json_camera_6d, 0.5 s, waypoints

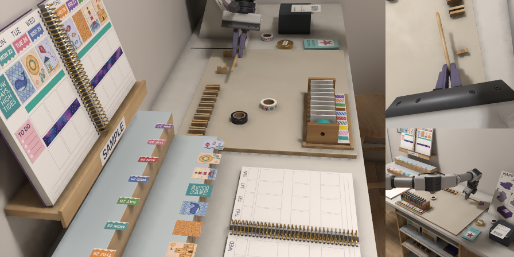R 135 -225 1429, -10 97 24, -98 -14 16, 7. Camera 647, -8 -84 -53
{"arm": {"position": [0.135, -0.225, 1.429], "rotation": [-0.191, 0.216, -0.957, -0.976, -0.144, 0.162], "gripper": 0.007}}

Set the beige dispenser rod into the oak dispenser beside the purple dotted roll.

{"arm": {"position": [0.329, -0.196, 1.362], "rotation": [-0.234, 0.204, -0.950, -0.972, -0.054, 0.228], "gripper": 0.000}}
